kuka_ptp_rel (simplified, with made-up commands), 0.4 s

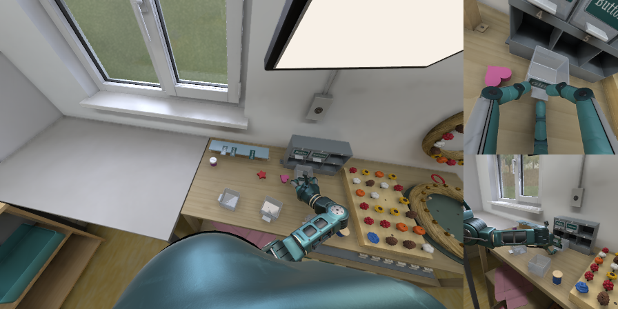R joints 81 23 73 66 -91 35, 343 -478 34, 64 -47 -60, -64 -77 -8, 31, tips 0 -28 152, 16 9 149, -21 12 152. Torso joints 644. Base. Camera 100 -25 732, 59 -21 -78, -33 -94 0

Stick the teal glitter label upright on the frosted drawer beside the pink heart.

PTP_REL {A1 0.91, A2 -2.27, A3 4.00, A4 -0.22, A5 -1.42, A6 0.88}
GRIP(40.9)
SET_index({index_x 6.1, index_y 3.5, index_z 2.7})
SET_middle({middle_x -2.5, middle_y 1.1, middle_z 1.1})
